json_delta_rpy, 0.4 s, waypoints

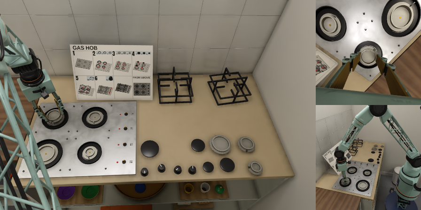R 722 275 54, 0 0 -100, -54 84 0, 65. Camera 30 -202 1005, 61 -4 -79, -3 -100 3

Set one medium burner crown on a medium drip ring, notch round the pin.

{"arm": {"position": {"x": 0.4, "y": -0.1, "z": -11.7}, "rotation": {"roll": -0.1, "pitch": -0.1, "yaw": -0.1}, "grip": 0.34}}
